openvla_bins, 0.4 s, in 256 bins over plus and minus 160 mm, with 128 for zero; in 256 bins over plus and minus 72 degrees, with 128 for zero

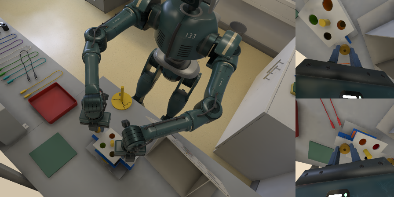R -215 129 823, -14 54 83, 99 15 7, 31. L -80 232 782, -16 53 83, 99 4 17, 30. Base. Camera 941, 14 -53 -83

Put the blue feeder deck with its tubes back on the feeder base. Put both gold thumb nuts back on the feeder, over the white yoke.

126 132 135 128 128 128 53 126 132 134 128 128 127 52 128 128 128
